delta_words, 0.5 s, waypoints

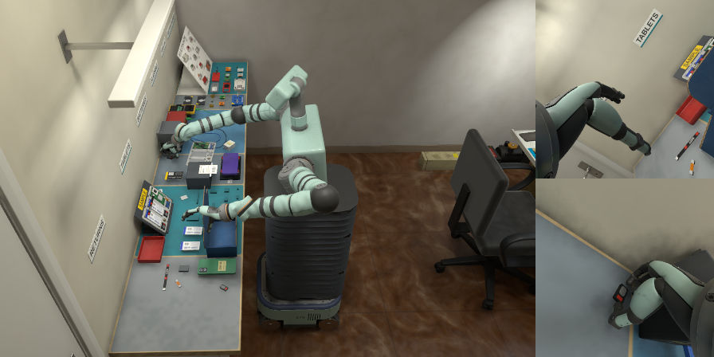R -505 1451 1799, 0 100 0, -95 0 32, 24, tips 13 14 91, 13 65 92, 6 37 62. L -254 1175 1083, -56 83 -6, 82 55 -16, 81, tips 13 10 103, 18 -89 104, 3 -89 105. Base. Camera 1450, 0 66 75, 100 0 0

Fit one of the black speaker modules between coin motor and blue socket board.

R right 0 close 9t501505500i501492500m500500500 B500500500
